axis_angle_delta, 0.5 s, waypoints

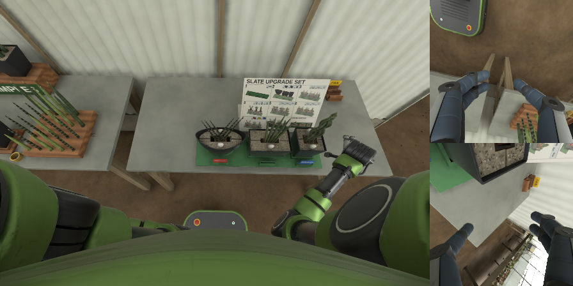R 431 -574 178, 65 -45 -61, 69 1 72, 98, tips 0 -58 146, 12 58 147, -12 56 147. L 145 505 214, 16 0 -99, -17 99 -2, 40, tips 0 29 146, 12 -28 146, -12 -28 147. Base. Camera 87 6 941, 43 0 -90, 2 -100 0

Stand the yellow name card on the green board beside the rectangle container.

right position: 0.3 -0.3 -0.3; rotation: 0.74 0.67 -0.02 0.1; gripper: 9.8; thumb: 0.0 -0.1 0.0; index: 0.0 0.0 0.0; middle: 0.0 0.0 0.0
left position: 0.3 -0.3 0.1; rotation: 0.64 0.77 0.03 0.3; thumb: 0.0 -0.1 0.0; index: 0.0 -0.1 0.0; middle: 0.0 -0.1 0.0
base: 7.2 -7.9 0.0
